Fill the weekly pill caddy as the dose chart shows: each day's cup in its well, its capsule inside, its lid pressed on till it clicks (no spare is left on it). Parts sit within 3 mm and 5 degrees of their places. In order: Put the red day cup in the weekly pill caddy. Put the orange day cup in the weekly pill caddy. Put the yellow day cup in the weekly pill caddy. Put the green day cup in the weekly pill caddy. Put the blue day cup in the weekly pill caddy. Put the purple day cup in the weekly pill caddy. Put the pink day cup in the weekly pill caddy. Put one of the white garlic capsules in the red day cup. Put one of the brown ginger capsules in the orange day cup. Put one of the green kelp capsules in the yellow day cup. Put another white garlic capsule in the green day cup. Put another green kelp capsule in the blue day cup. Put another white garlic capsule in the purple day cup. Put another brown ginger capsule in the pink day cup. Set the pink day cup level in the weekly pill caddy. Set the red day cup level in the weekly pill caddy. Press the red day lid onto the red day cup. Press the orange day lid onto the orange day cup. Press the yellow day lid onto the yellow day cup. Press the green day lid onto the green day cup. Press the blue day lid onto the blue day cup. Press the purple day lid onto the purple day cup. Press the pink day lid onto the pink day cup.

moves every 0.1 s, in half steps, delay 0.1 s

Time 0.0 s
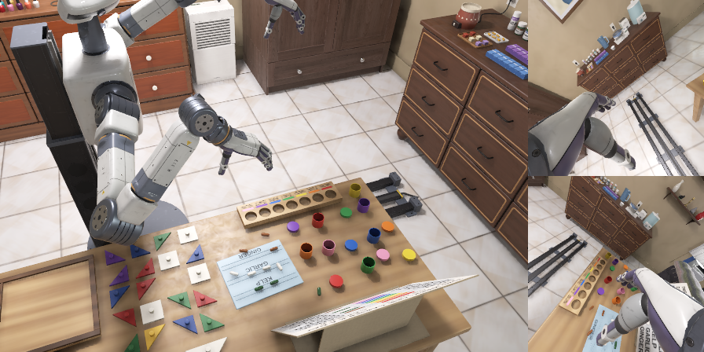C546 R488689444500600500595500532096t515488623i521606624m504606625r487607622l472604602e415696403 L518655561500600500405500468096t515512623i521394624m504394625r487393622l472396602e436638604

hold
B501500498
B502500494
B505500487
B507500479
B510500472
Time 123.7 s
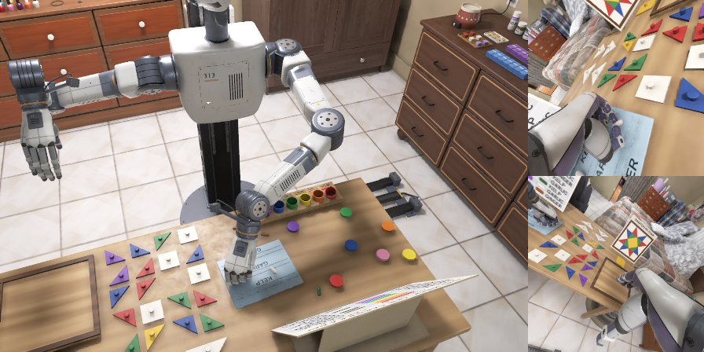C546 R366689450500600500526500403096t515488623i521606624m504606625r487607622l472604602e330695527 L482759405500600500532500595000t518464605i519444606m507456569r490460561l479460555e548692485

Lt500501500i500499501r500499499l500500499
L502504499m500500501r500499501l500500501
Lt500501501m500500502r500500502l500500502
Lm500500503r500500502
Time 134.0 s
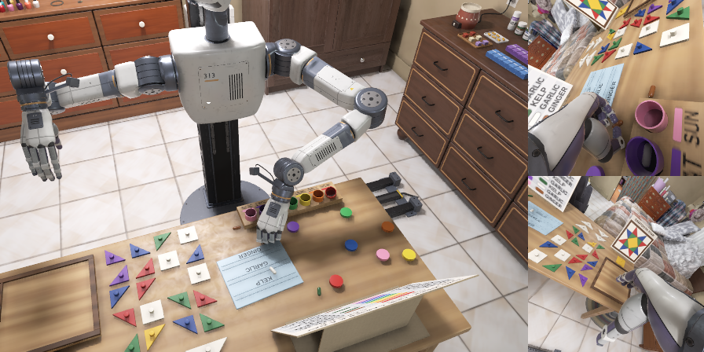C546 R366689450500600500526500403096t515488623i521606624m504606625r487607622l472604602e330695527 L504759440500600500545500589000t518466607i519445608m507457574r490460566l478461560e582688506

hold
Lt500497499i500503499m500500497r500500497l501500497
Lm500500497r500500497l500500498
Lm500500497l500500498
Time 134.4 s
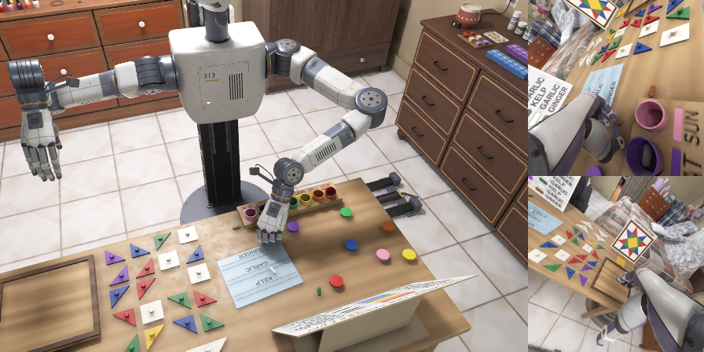C546 R366689450500600500526500403096t515488623i521606624m504606625r487607622l472604602e330695527 L504760440500600500545500589000t517465606i519445607m507456570r490460562l479460556e582688506

L500494500500498500500m500500497r500499498l500499498
L500480500500494500500t501497499
L498464501500486500500
L498456501500472500500
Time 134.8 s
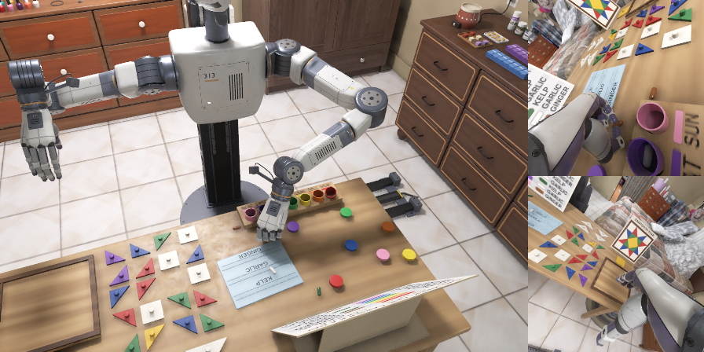C546 R366689450500600500526500403096t515488623i521606624m504606625r487607622l472604602e330695527 L504756440500600500542500591000t518465606i519445608m507456567r490459560l478459555e582687506

L496456505500462500500
L492458511500458500500
L485462519500460500500
L480470526499460498500
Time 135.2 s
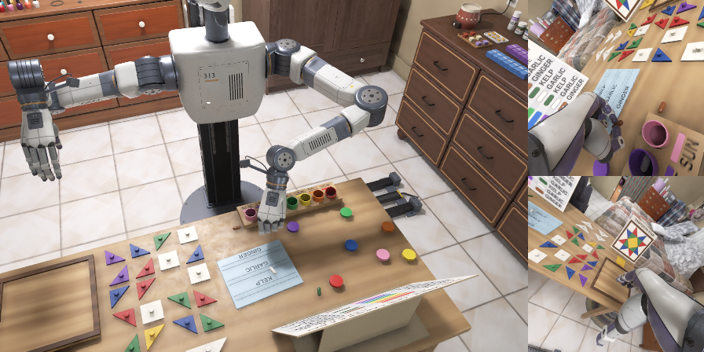C546 R366689450500600500526500403096t515488623i521606624m504606625r487607622l472604602e330695527 L503748442499600500517500599000t518465606i519445608m507456567r490459560l479459555e581685504

L476480531499460498500
L476490535502458499500
L474496536502458499500
L472502537500458500500
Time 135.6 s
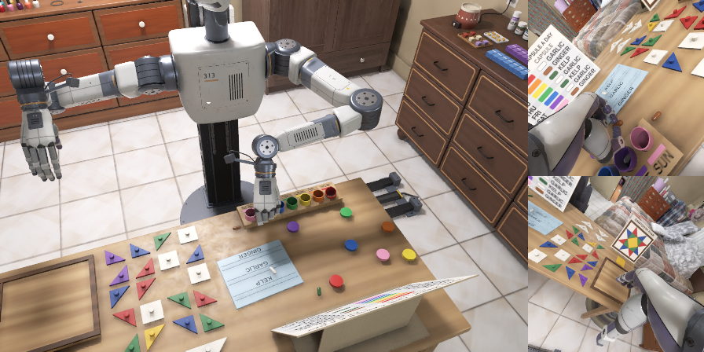C546 R366689450500600500526500403096t515488623i521606624m504606625r487607622l472604602e330695527 L498745448500600500490500599000t518465606i519445608m507456567r490459560l479459555e575686499

L473508535500462500500
L476516533500468500500
L483520524502476499500
L493522513
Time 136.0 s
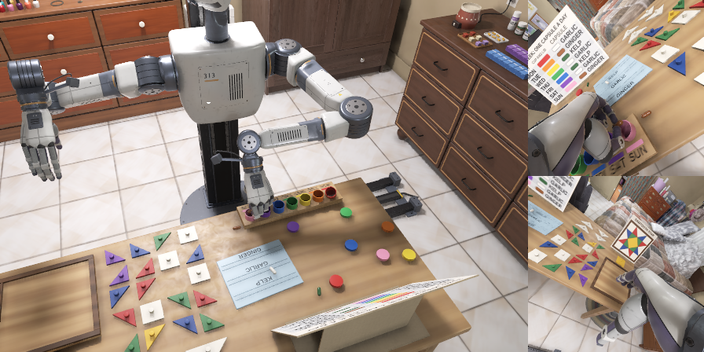C546 R366689450500600500526500403096t515488623i521606624m504606625r487607622l472604602e330695527 L494748454500600499468500595000t518465606i519445608m507456567r490459560l479459555e567689494

L497518504
hold
hold
hold
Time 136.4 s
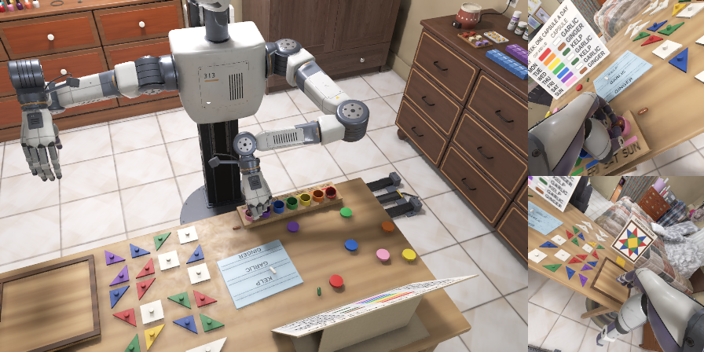C546 R366689450500600500526500403096t515488623i521606624m504606625r487607622l472604602e330695527 L493750454500600500467500594000t518465606i519445607m507456567r490459560l479459555e567690493

L500502500500500500500t500498499i500502499
Lt500499500i500501500
Lt500501500i500499500
Lt500504501i499497500
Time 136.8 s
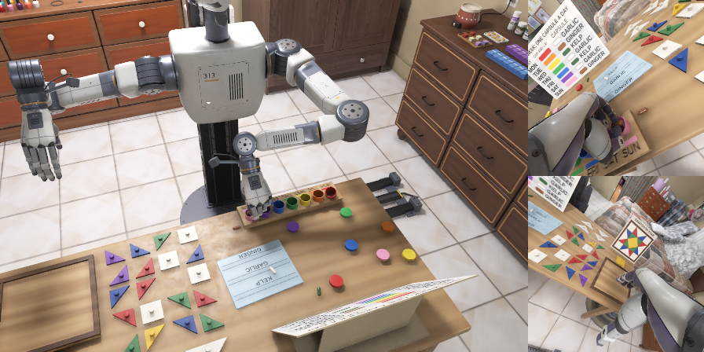C546 R366689450500600500526500403096t515488623i521606624m504606625r487607622l472604602e330695527 L493750454500600500467500594000t518466606i519445608m507456567r490459560l479459555e567690493

Lt500505501i499495500
hold
Lt500504500
Li499496501
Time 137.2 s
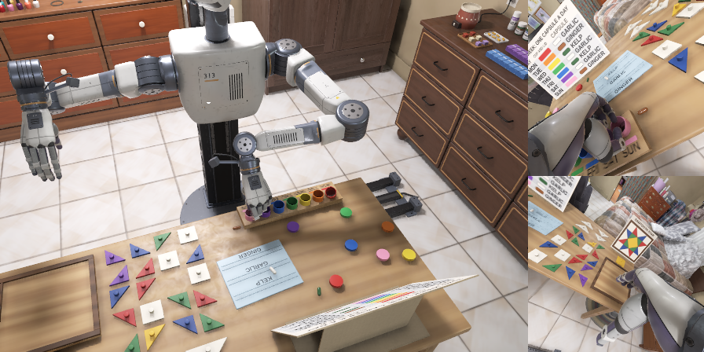C546 R366689450500600500526500403096t515488623i521606624m504606625r487607622l472604602e330695527 L493750454500600500467500594003t518468605i519442606m507456567r490459560l479459555e567690494

Lt500504501
Lt500505502i499495502
hold
Lt499506502i499494503
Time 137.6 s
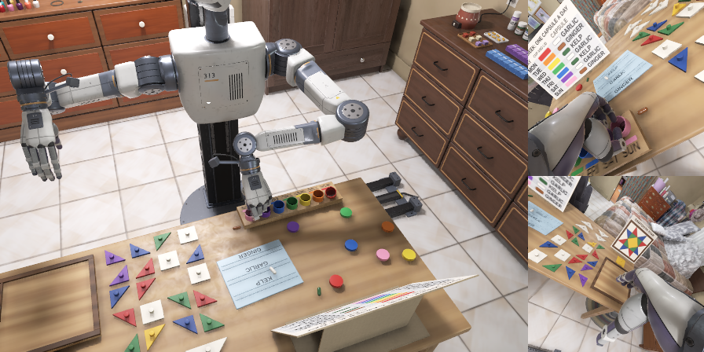C546 R366689450500600500526500403096t515488623i521606624m504606625r487607622l472604602e330695527 L493750454500600500467500594004t518468605i519442606m507456567r490459560l479459555e567690494

L500498500
L500484500i499493503
L500466500t499507501
L499454498i499492503
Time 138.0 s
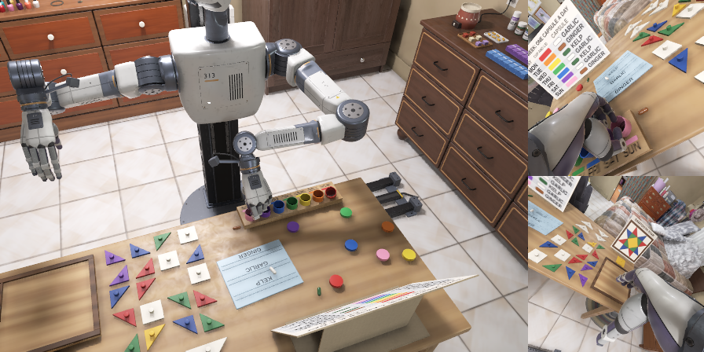C546 R366689450500600500526500403096t515488623i521606624m504606625r487607622l472604602e330695527 L493747454500600500467500594004t518468604i519442606m507456567r490459560l479459555e567689493

L500454500t499504503m499500507r500501506l500502505
L500468500t499503502i500497501m499500506r500501505
Lt500493498i501509495m500500502r500500502l500500502
Lt500497500i500502499m500500502r500500501l501500501
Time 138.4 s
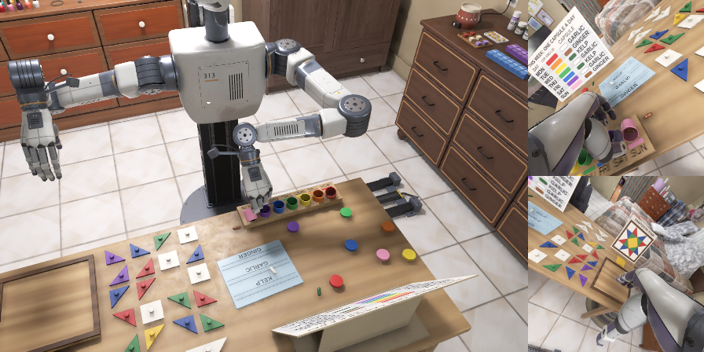C546 R366689450500600500526500403096t515488623i521606624m504606625r487607622l472604602e330695527 L493741454500600500467500594007t518470606i518439607m506457573r490460565l478461559e567685493

Lt500495499i500503499m500500501r500499500l501500500
Lt500501501i499496502m500500502r500500501l500500501
Lt500501501r500500501
Lt500503502i499496503m500500501
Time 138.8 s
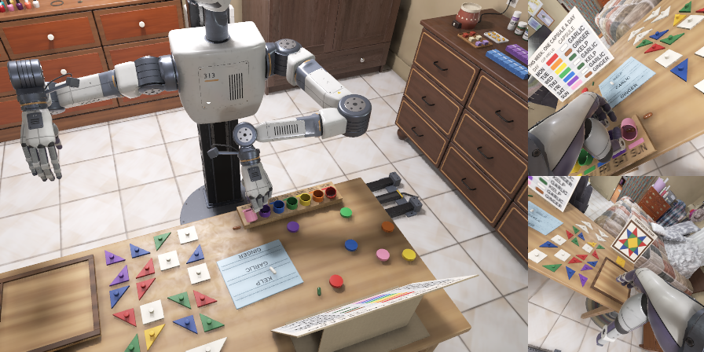C546 R366689450500600500526500403096t515488623i521606624m504606625r487607622l472604602e330695527 L493741454500600500467500594005t518468606i518438608m506457574r490460566l478461559e567685493

Lt500508509i498489511m499499511
Lt501523517i501475517m498488533
Lt499535515i504465513m498459546
Lt500533507i504472505m500445537
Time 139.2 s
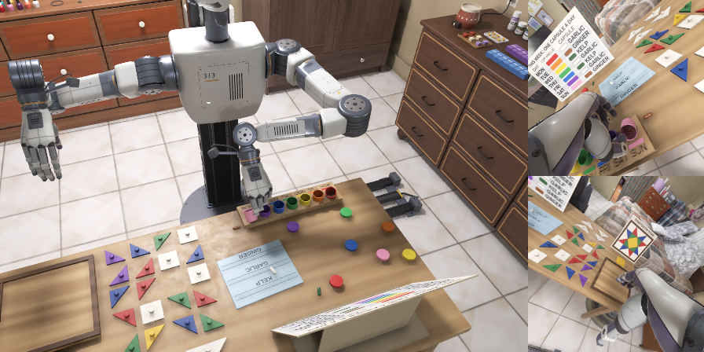C546 R366689450500600500526500403096t515488623i521606624m504606625r487607622l472604602e330695527 L493741454500600500467500594049t518491623i518411625m504443610r490460566l478461560e567685493

Lt498520500i505487500m502452516
Lt498509499i504494499m502473502
hold
hold
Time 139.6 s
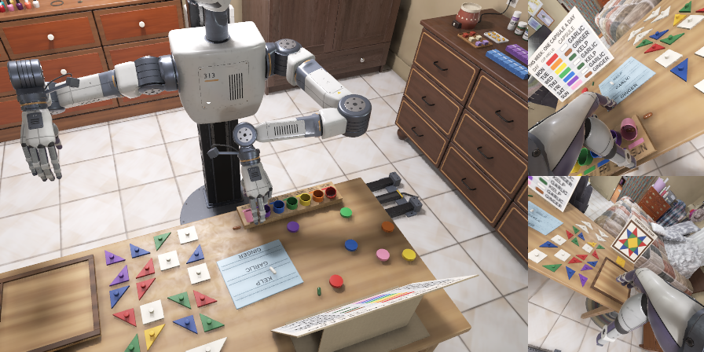C546 R366689450500600500526500403096t515488623i521606624m504606625r487607622l472604602e330695527 L493741454500600500467500594096t516512623i524396625m506394626r490460566l478461560e567685493

hold
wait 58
L499498503492498497500t500484502i500511501m500511500
L498498505484498495500t500483502i500512501m500512500
L497496506479498491500t500485501i500511500m500512500
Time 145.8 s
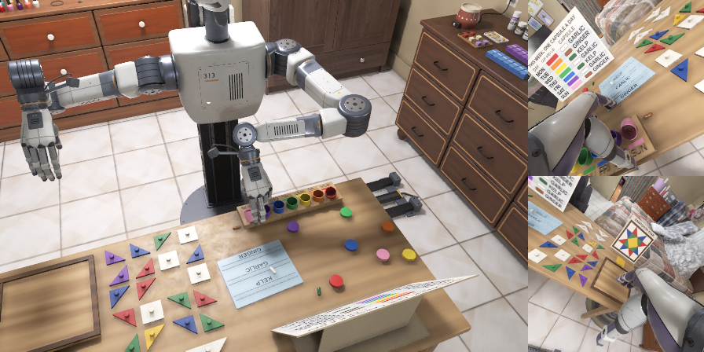C546 R366689450500600500526500403096t515488623i521606624m504606625r487607622l472604602e330695527 L493741455501600497466503594087t515504624i524403626m506400625r490460566l478461560e566685493

L495496507479498491500t500489500i500509499m500512500e479480486
L495496507479496491500t500488500i500510500m500512500e473468483
L497498506477496492500t500487500i500511500m500512500e467458481
L497498506477498492500t500489500i500512500m500512500e461458482
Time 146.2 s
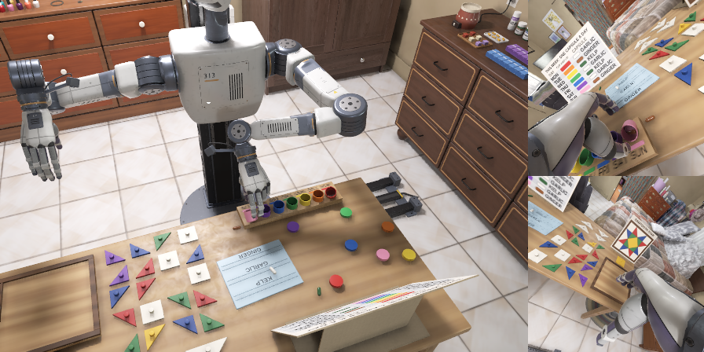C546 R366689450500600500526500403096t515488623i521606624m504606625r487607622l472604602e330695527 L493740455507598484465518592056t515487625i524416626m506415625r490460566l478461560e562680490

L497500506480498492500t500491500i500512500m500512500e459460483
L495498507480498492500t500491500i500513500m500512500e455464483
L496500509480496492500t500490500i500512500m500512500e455474483
L495500507479496491500t500495499i500503499m500503499e452476482
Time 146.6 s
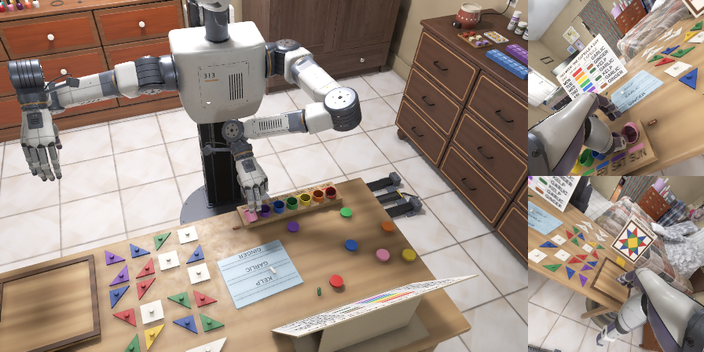C546 R366689450500600500526500403096t515488623i521606624m504606625r487607622l472604602e330695527 L492740456513595470465532588029t515475625i524432626m506431626r490460566l478461560e554674486

L495502507479496491500t501481494i499510497m500509496r500500498l501500498e448474482
L495502507479498491500t500495498i500504499m500503499r500500499l501500500e438476485
L495502507479498491500t501485495i499510498m500509498r500500498l500500499e436474486
L495504507479498491500t503477489i498513495m500513495r500500497l500500497e439480487
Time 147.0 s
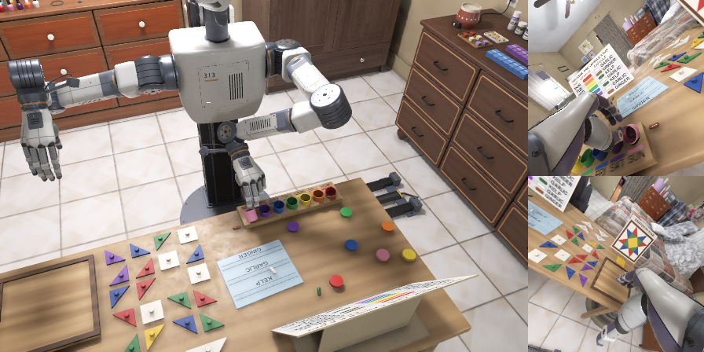C546 R366689450500600500526500403096t515488623i521606624m504606625r487607622l472604602e330695527 L492740457519589458466546582007t516462622i523441624m506439623r490460565l479461559e543669483

L494504505480496492500t500503502i500499501m500499501r500500501l500500501e443502490
L494506505480496492500t499515506i501492503m500493504e441498490
L494506505480496492500i501493502l500500502e416476495
L496506505479498491500e392452500
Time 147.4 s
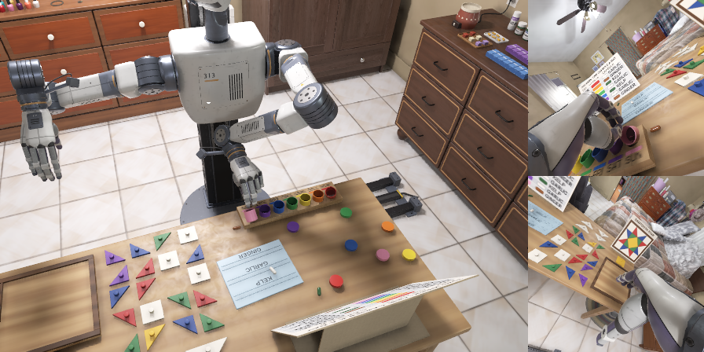C546 R366689450500600500526500403096t515488623i521606624m504606625r487607622l472604602e330695527 L491740458525581447467559574009t516464623i523440625m506439625r490460565l479461559e531667481

L495504507479498491500e382454508
L496504505480496492500e389468513
L497504504486496494500
L498502501492498497500e461496507
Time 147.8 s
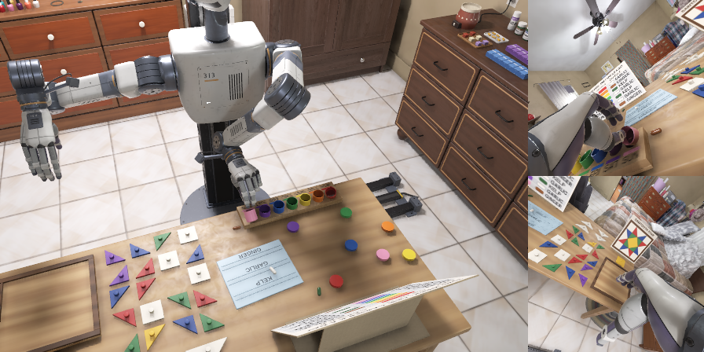C546 R366689450500600500526500403096t515488623i521606624m504606625r487607622l472604602e330695527 L490741458530572437469570565016t515468625i524438625m506438626r490460566l478461559e511660482

hold
hold
hold
hold
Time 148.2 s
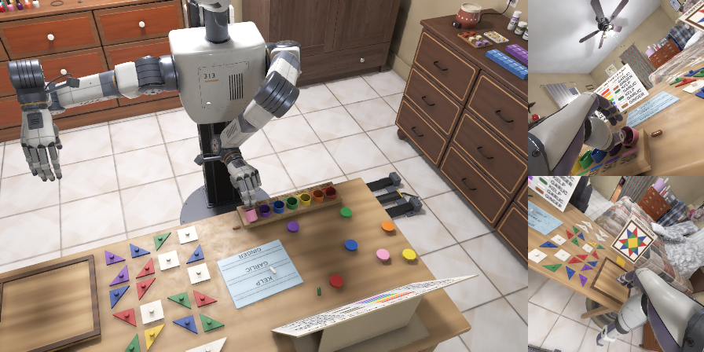C546 R366689450500600500526500403096t515488623i521606624m504606625r487607622l472604602e330695527 L490741458531570435470571563016t515468625i524437625m506438626r490460566l478461559e510660483

L501502497499498498500
hold
hold
hold
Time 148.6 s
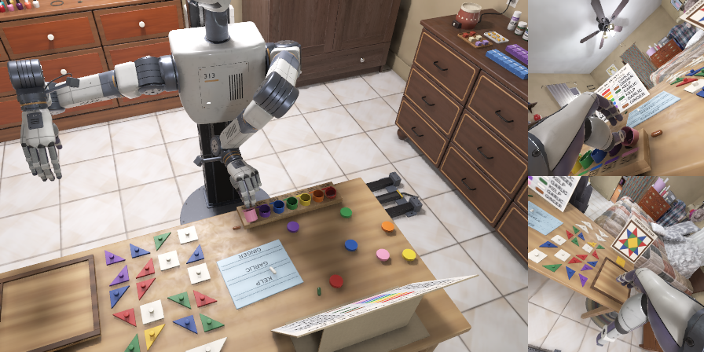C546 R366689450500600500526500403096t515488623i521606624m504606625r487607622l472604602e330695527 L490741458532569435470572562016t515468625i524437625m506438626r490460566l478461559e509661483

Lt500494500i500504500m500505500
hold
Lt500494499i500505500m500506499
Lt500494499i500505500m500506499
Lt500495500i500505500m500505500
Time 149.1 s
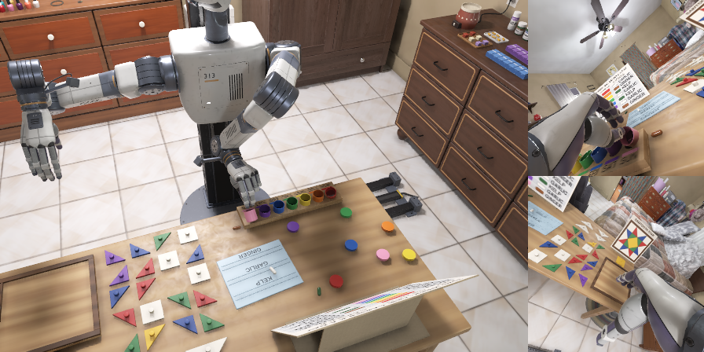C546 R366689450500600500526500403096t515488623i521606624m504606625r487607622l472604602e330695527 L490741458532569435470572563002t515461624i524443625m506445625r490460566l478461559e509661483

Li500505500m500504500
Li500504500m500501500
Lt499500500i500501500m500499500
Lt500504500i500496500m500495500
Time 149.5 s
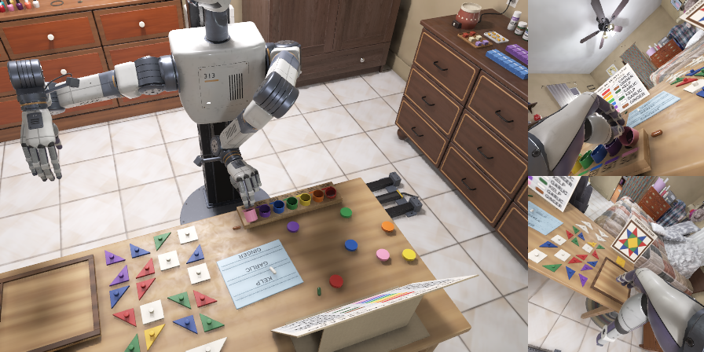C546 R366689450500600500526500403096t515488623i521606624m504606625r487607622l472604602e330695527 L490741458532569435470572563000t515459625i524448626m506447625r490460566l478461559e509661483

Lt500508500i500492500m500492500
Lt500509500i500491500m500491500
hold
hold
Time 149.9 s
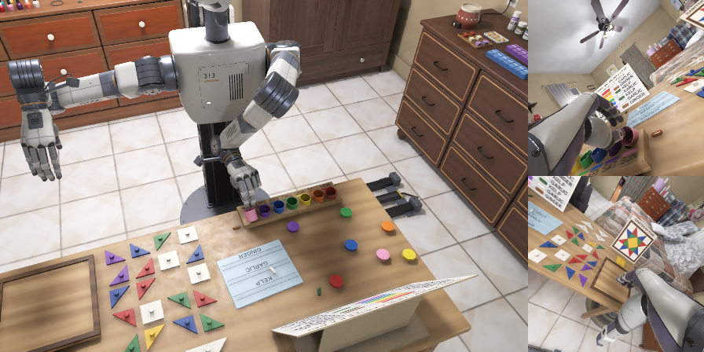C546 R366689450500600500526500403096t515488623i521606624m504606625r487607622l472604602e330695527 L490741458532569435470572562014t515467625i524439625m506438625r490460566l478461559e509661483

hold
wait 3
L502506495500498500500
L506512486501494502500e509512495
L509518479501492502500e519522492
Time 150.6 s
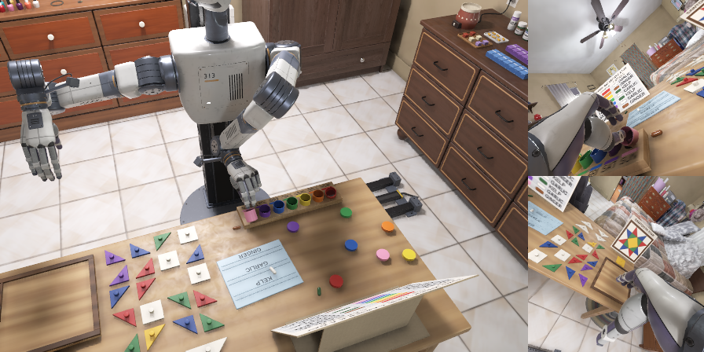C546 R366689450500600500526500403096t515488623i521606624m504606625r487607622l472604602e330695527 L490742457532570436469572562016t515468625i524438625m506437625r490460566l478461559e510662482

L510518477e523524492
L508518485e515518494
L504508491e510510497
hold
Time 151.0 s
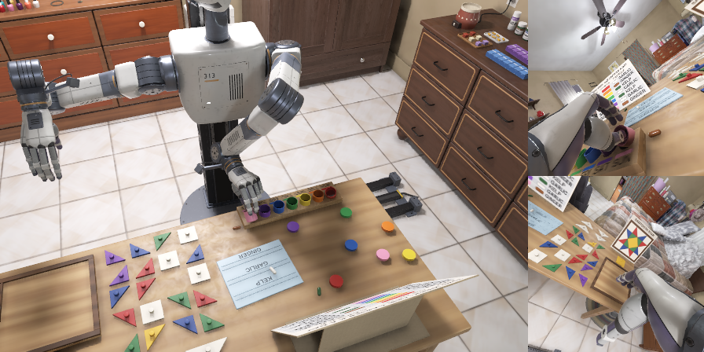C546 R366689450500600500526500403096t515488623i521606624m504606625r487607622l472604602e330695527 L492745454534570437467571562016t515468625i524438625m506437625r490460566l478461559e513665481

L500500500
hold
Lt500494500i500505500m500505500
hold
Lt500494500i500506500m500505500
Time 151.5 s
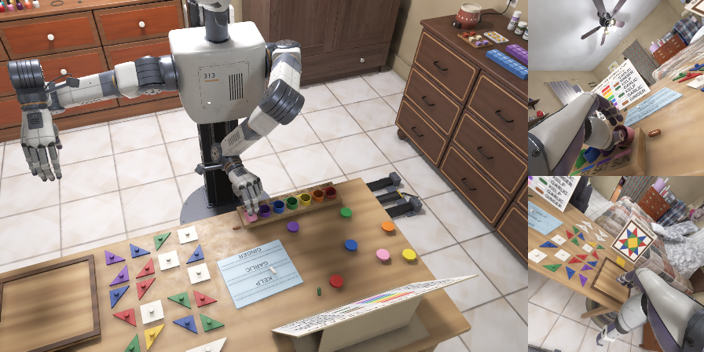C546 R366689450500600500526500403096t515488623i521606624m504606625r487607622l472604602e330695527 L492745454534570437467571562008t515464625i524441626m506441625r490460566l478461559e513665481

Lt500495500i500506500m500505500
Lt500495500i500506500m500505500
Lt500495500i499505500m500505500
Lt500496499i499502499m500501499
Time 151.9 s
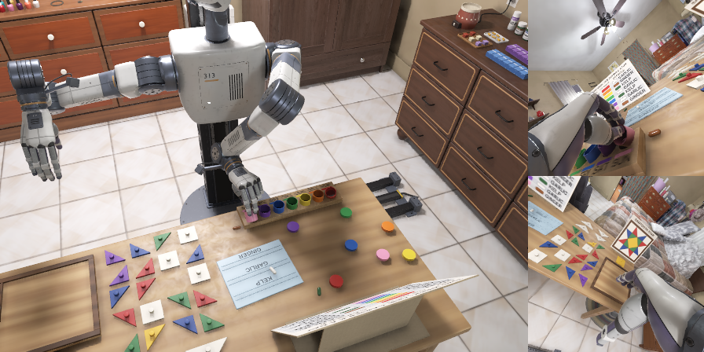C546 R366689450500600500526500403096t515488623i521606624m504606625r487607622l472604602e330695527 L492745454534570437467571562000t515459625i524447626m506446626r490460566l478461559e513665481

Lt501491497i499504498m500503498r500500499l501500499
Lt501486494i498506496m500505496r500500497l501500497
Lt502486494i498507497m499506497
Li498508497m499507497r500500497l501500497
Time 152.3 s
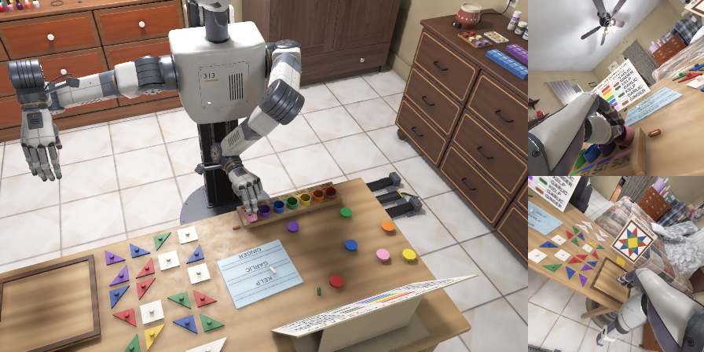C546 R366689450500600500526500403096t515488623i521606624m504606625r487607622l472604602e330695527 L492745454534570437467571562000t515457624i524447625m506446625r490460563l479461557e513665481

Lr500500497
L500498500m500506497l500500498
L500492500503500501500r500500497l500500498
L500484500505500502500e529490499
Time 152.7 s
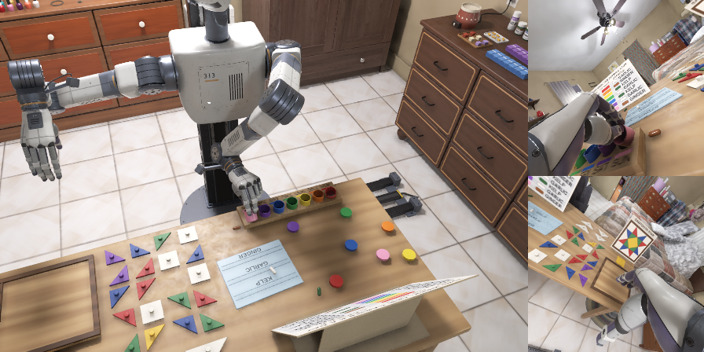C546 R366689450500600500526500403096t515488623i521606624m504606625r487607622l472604602e330695527 L492745454533570437467571562000t515458624i524448625m506447625r490460560l479461554e514665481

L502480499514502506500r500499497l500499498e554484499
L503484496523504508500e574488499
L504486495526506511500e581484503
L503488496526506511500r499499499l500499499e586494505
